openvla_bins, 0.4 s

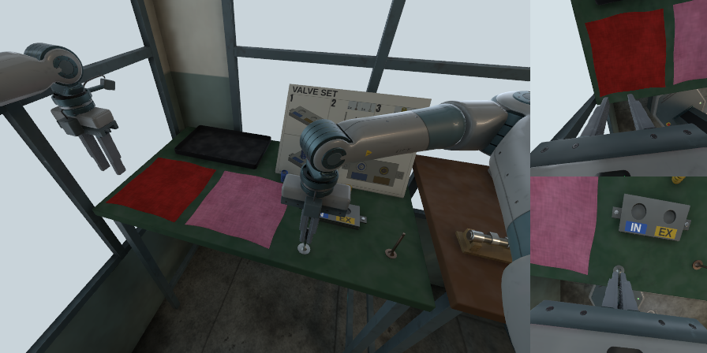R 100 144 560, 0 76 65, 96 19 -22, 5. L -414 -26 627, 0 75 66, 95 21 -24, 44. Base. Head -13 41. Camera 533, 0 -76 -65

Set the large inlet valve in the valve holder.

132 111 123 128 128 128 0 128 128 128 128 128 128 88 128 128 128 128 128
